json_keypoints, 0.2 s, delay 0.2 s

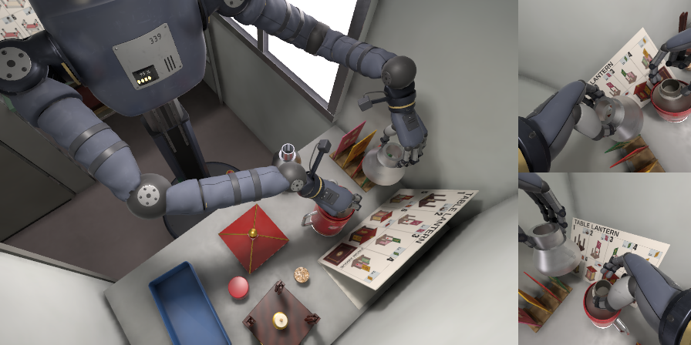R 541 275 270, -14 56 -82, 97 25 0, 48, tips 15 16 125, 24 80 126, 6 78 125, -10 40 66, -22 39 60. L 546 423 340, 0 0 -100, -99 11 0, 50, tips 15 -15 124, 21 -81 126, 4 -80 125, -13 -74 122, -27 -76 109. Base. Camera 690 -97 1064, -38 24 -89, 58 82 -2
{"right": {"points": [558.4, 208.6, 367.9, 508.2, 266.8, 269.6, 574.5, 283.8, 269.6], "thumb": [15.4, 15.6, 124.6], "index": [23.8, 80.0, 125.7], "middle": [6.5, 78.0, 125.4], "ring": [-9.9, 40.1, 66.1], "little": [-21.7, 38.6, 59.9]}, "left": {"points": [546.2, 422.8, 460.2, 511.0, 426.8, 340.3, 580.8, 419.4, 340.1], "thumb": [15.0, -15.4, 124.2], "index": [20.9, -81.3, 125.6], "middle": [4.0, -80.0, 125.3], "ring": [-12.5, -74.3, 122.0], "little": [-27.2, -76.5, 109.1]}, "base": [0.0, 0.0, 0.000]}

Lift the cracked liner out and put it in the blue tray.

{"right": {"points": [557.7, 207.8, 352.0, 522.0, 269.9, 253.7, 560.1, 279.6, 253.8], "thumb": [15.1, 22.7, 124.3], "index": [23.9, 67.3, 125.3], "middle": [6.5, 69.3, 125.3], "ring": [-10.0, 39.9, 65.6], "little": [-21.5, 38.6, 60.0]}, "left": {"points": [546.0, 422.1, 460.9, 518.4, 425.4, 340.9, 573.1, 419.6, 340.8], "thumb": [17.0, -40.3, 119.2], "index": [20.5, -66.5, 123.5], "middle": [4.0, -71.8, 124.3], "ring": [-12.5, -74.1, 122.0], "little": [-27.2, -76.3, 109.1]}}
